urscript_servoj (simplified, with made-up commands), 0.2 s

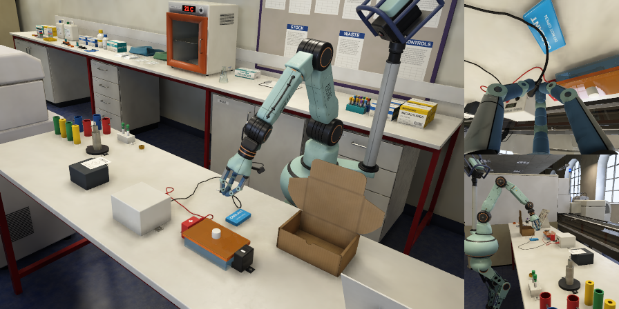R joints 27 18 115 -22 24 -19, 437 -279 1022, 21 -33 -92, 97 22 15, 5, tips 0 -21 145, 4 1 146, -6 1 147. Torso joints 306. Base. Camera 1555 68 1697, -87 -26 -41, -31 95 5
servoj([0.4743, 0.3177, 1.9988, -0.3837, 0.4155, -0.3286])
rq_move(247)
set_thumb([0.000, -0.021, 0.145])
set_index([0.004, 0.001, 0.146])
set_middle([-0.006, 0.001, 0.147])
set_torso([0.306])
set_base([0.000, 0.000, 0.0000])

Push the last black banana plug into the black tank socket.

servoj([0.4746, 0.3193, 1.9967, -0.3826, 0.4162, -0.3300])
rq_move(220)
set_thumb([0.000, -0.002, 0.136])
set_index([-0.023, -0.013, 0.125])
set_middle([0.022, -0.013, 0.124])
set_base([0.018, 0.033, -0.0002])
